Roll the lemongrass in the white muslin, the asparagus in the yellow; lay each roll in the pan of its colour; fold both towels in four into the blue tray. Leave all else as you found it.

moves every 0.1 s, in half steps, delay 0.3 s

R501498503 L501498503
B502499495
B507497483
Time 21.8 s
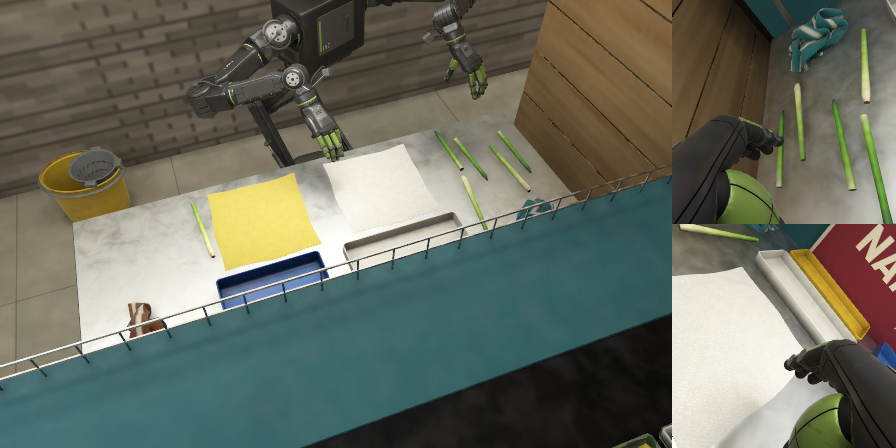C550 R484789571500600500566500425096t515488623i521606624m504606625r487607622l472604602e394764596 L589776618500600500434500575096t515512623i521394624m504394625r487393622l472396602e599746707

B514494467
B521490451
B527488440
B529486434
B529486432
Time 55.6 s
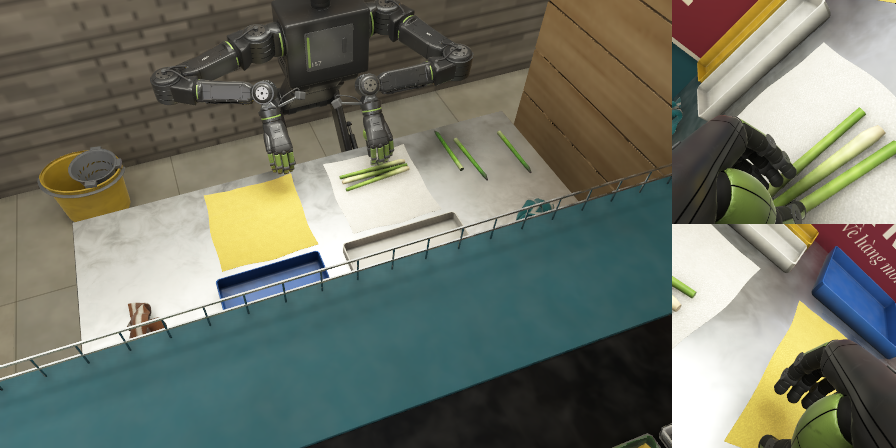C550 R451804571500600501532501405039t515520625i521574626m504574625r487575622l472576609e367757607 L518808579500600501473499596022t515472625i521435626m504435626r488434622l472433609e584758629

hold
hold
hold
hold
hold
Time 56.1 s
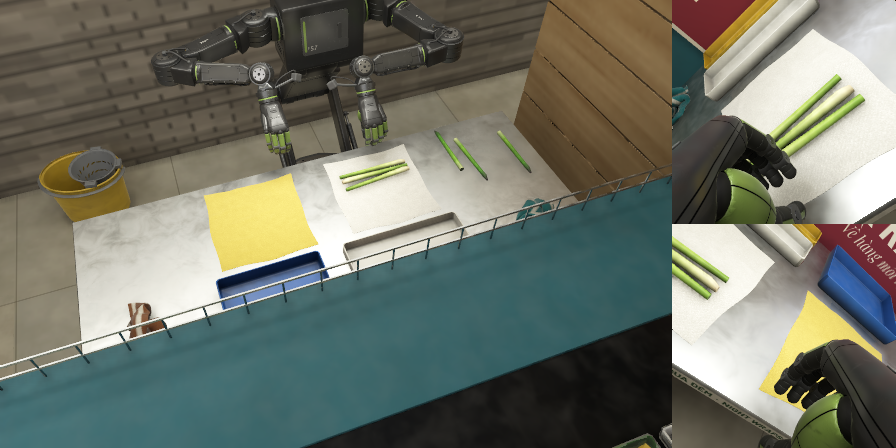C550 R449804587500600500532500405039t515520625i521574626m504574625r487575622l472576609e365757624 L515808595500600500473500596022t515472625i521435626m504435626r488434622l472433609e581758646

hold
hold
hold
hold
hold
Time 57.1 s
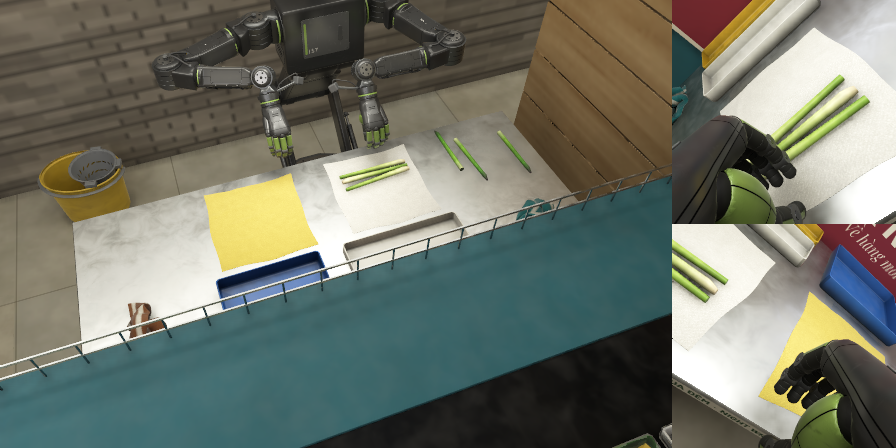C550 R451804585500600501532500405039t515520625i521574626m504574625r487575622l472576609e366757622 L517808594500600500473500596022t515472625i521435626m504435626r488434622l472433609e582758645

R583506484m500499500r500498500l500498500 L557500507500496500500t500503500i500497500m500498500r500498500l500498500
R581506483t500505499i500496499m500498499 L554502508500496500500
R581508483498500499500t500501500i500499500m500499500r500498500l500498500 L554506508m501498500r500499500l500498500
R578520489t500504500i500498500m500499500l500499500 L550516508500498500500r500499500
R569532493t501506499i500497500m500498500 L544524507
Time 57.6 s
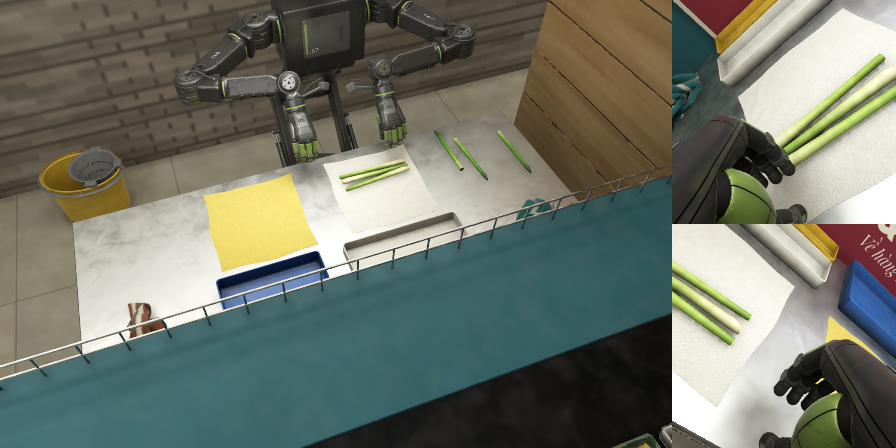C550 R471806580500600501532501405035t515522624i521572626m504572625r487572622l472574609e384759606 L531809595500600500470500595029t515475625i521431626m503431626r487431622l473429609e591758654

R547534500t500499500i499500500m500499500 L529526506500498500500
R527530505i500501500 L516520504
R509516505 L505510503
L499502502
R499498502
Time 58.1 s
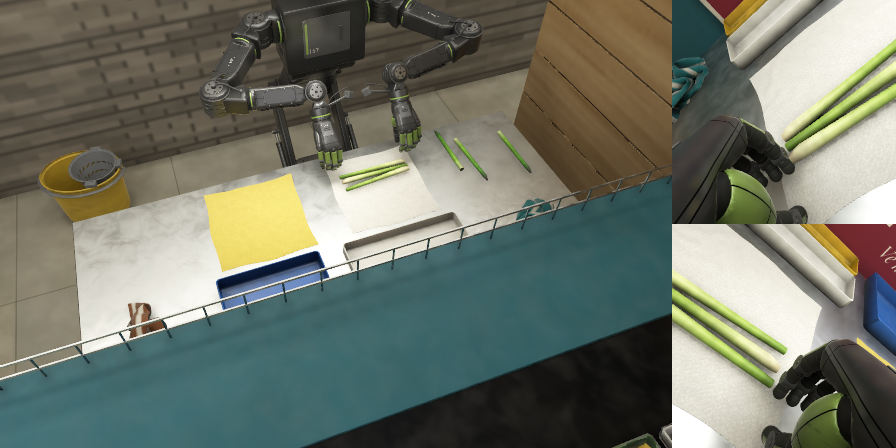C550 R489813578500600500532500405028t515526624i521569625m504570625r487570622l472573609e402764597 L542814596499600500468499595031t515476625i521430626m504430626r487430622l472428609e598760663

hold
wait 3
L497498501
hold
hold
hold
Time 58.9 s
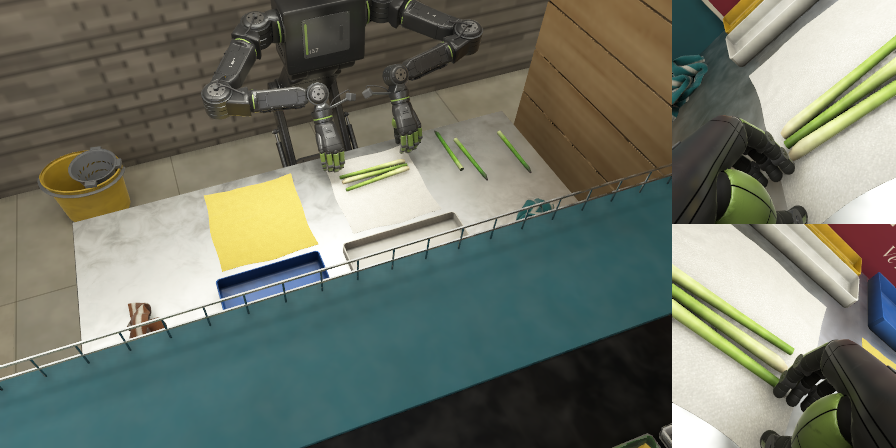C550 R489815578500600500532500405031t515524624i521570625m504570625r487570622l472573609e404765597 L542815596500600500468500595031t515476625i521430626m504430626r487430622l472428609e598761664

R496506503 L499506502
R496514503 L499514502
R495520504 L501518503
R496518503 L501516503
R496510503 L501510503
L499502502
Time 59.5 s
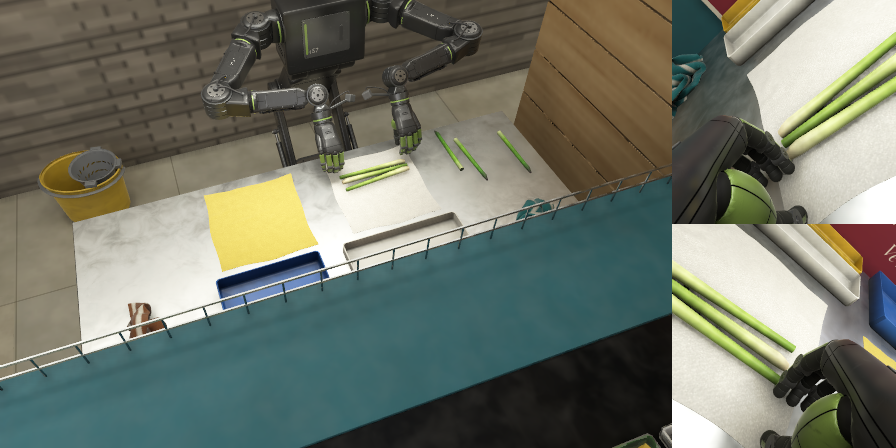C550 R489817578500600500532500405031t515524624i521570625m504570625r487570622l472573609e404766597 L542817596500600500468499595031t515476625i521430626m504430626r487430622l472428609e598762663

hold
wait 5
R497498501 L499500502
R497502501 L499502502
R499504502 L499504502
R499506502 L499504502
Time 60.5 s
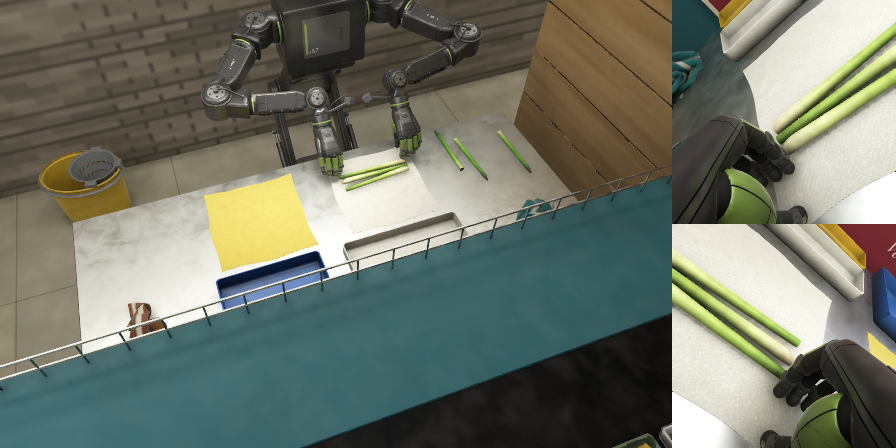C550 R488819578500600500532500405031t515524624i521570625m504570625r487570622l472573609e403767598 L542819596500600500468500595031t515476625i521430626m504430626r487430622l472428609e598763664

R500506500 L499504502
R499506502 L499506502
R499508502 L499506502500500500500m499500500
Li500499500
R499506502t501505499i500499500m500499500r500494500l500494500 Lt500499500i500501500m500502500r500502500l500502500
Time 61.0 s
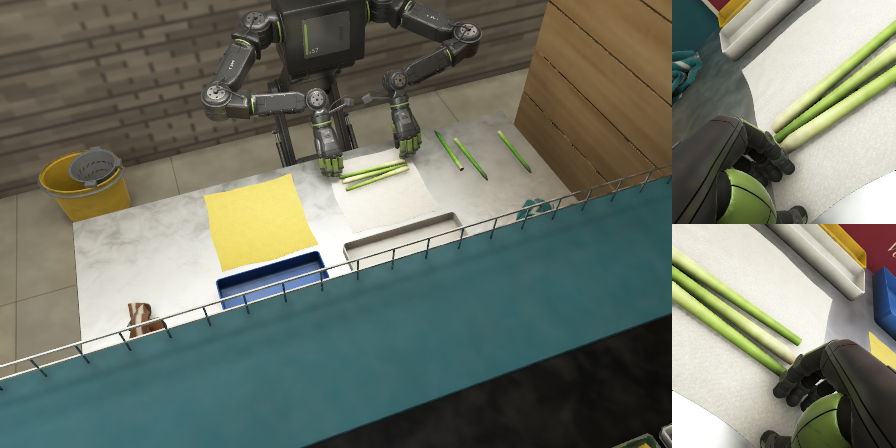C550 R488820578500600500532500405031t515523624i521569625m504570625r487570622l472573609e403768598 L542820596500600500468500595031t515476625i521431626m504430626r487430622l472428609e598764664

Rt501514497i499494499m500497499 Lt501498500
Rt502522494i499490497m500495498 Lm500502500
Rt502518495i500490498m500495499r500498500l500498500 L500504504i501501500
Rt502514495i500491498m500495499r500498500l500498500 Lt501495499i500503499m500502500r500506500l500507500
R498504504t500506498i500495499r500497500l500497500 Lt501487497i500508498m500503499
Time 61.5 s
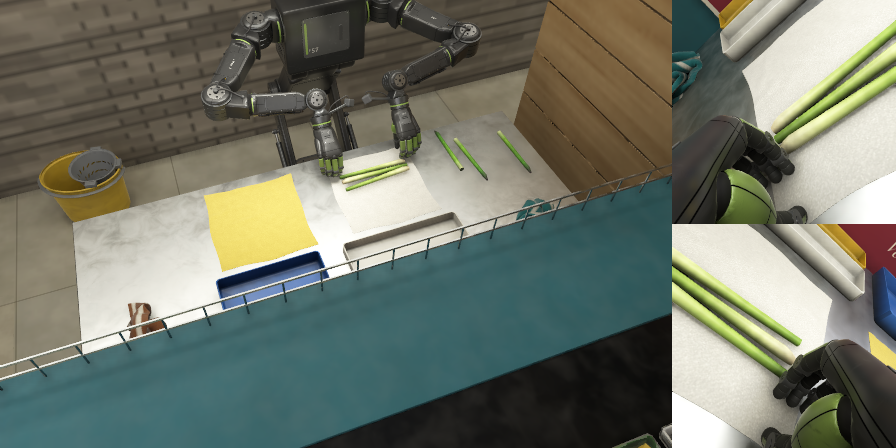C550 R488821578500600500532499405024t515529623i521567625m504568625r487566622l472568610e403768598 L542820596500600499468500595029t515476625i520431626m504432625r487431622l472429609e598764664

Rt499499501i500498500m500498501r500496500l501496500 Lt502480494i500511497m500505498r500505500
R498504504t498481506i500509503m500505503r500504500l501504500 Lt501485496i500508498r500503500
Ri500511503m500507503 L499502502t500495499i500503500m500502500l500502500
R499498502500500500500t499486504i501513503m500508503 L499498502t499502502r500503500l500503500
Rt500491502i501511503 Lt500502501i500501501m500501501r500503500
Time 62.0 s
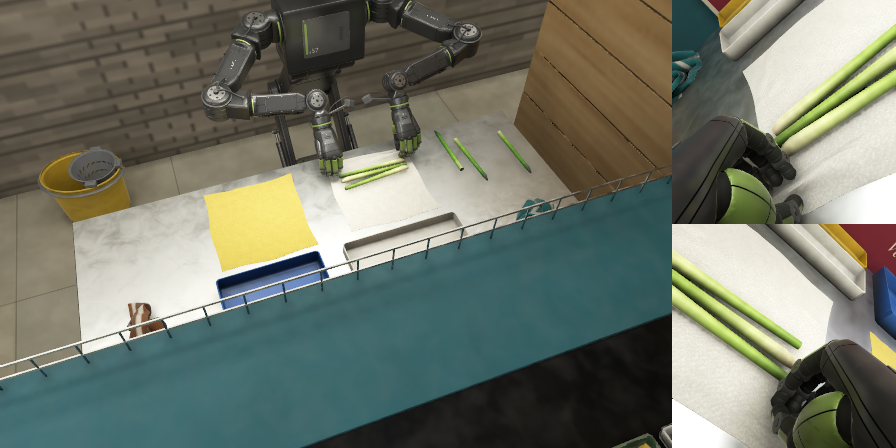C550 R488821578500600500532499405000t517546619i521557623m504561623r487561622l472564609e403768598 L542821596500600500468500595010t516462622i521439624m504436624r487437622l472436609e598764664

Rt500494501i501508502m500505502 Lt500499500i500502500m500502500r500503500l500503500
Li500503499m500503500r500503500
Rt500497501 Ll500502500
Rt500500501i500503500m500501501 Lt500500501i500501500
Ri500502500 Lt499503501i500499501m500499501r500501500l501501500
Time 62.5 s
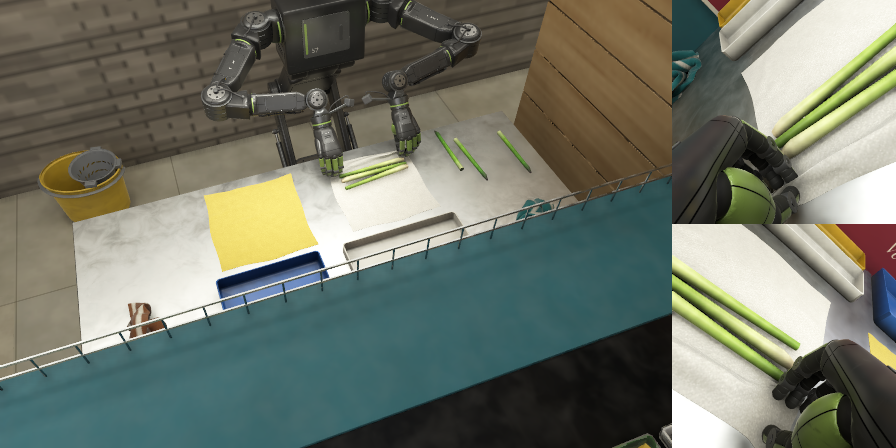C550 R489820578501600499532499405026t515527624i521568626m504568626r487567622l473569610e403768598 L542821596500600500468500595003t516458621i521443624m504439624r487441622l472439609e598764664

Ri500501500m500500501 Lt499505502r500501500l501501500
Rt500501500i500498500 Lr500502500l500502500
Rt500501499i500496499m500499500 Lt500504501i500498501
hold
hold
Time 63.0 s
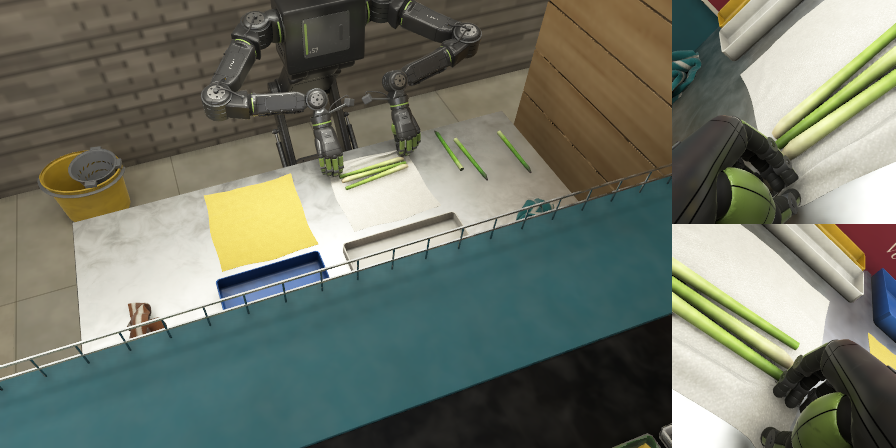C550 R489820578500600499532499405028t515527625i521570626m504568626r487567622l473569610e403768598 L542821596500600500468500595005t515462623i521443624m504441624r487444622l473442609e598764664

Ri500499500
Lt500502501
hold
R499506502m500499500r500496500l500496500 L500502500i500498501
Rt501510498i500495499m500497499r500494500l500494500 L499504502t500503501i500497501m500499501r500498500l500498500
Rt502520494i499489497m500494498 Lt500504501i500495501m500497501r500494500l500494500
Rt503526490i499486495m500492497r500497500l500497500 Lt500505501i500494501r500492500l500493500
Rt502517493i499490497r500498500l500498500 Lt500506500m500496500r500493500l500493500
